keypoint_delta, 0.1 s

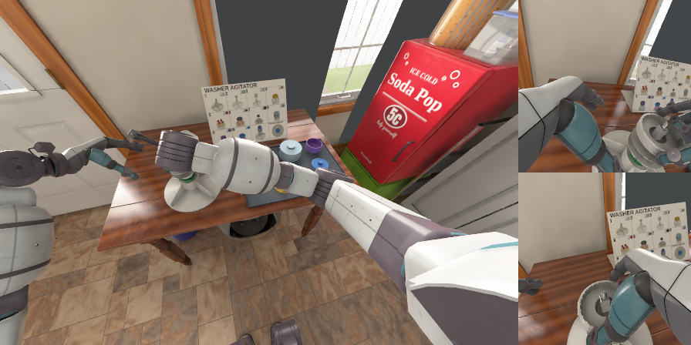R -294 454 438, -54 83 15, 28 1 96, 65, tips 21 -1 153, 22 114 155, 8 56 79. L -432 444 410, 67 71 21, 31 0 -95, 119, tips 21 14 152, 30 -130 154, 6 -130 154. Base. Head -17 51. Camera 1402, 0 78 63, 100 0 0

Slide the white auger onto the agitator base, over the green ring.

R501510500504500515496500485t501524501i502477500m500499501 L500500500t500500500i500500500m500500500
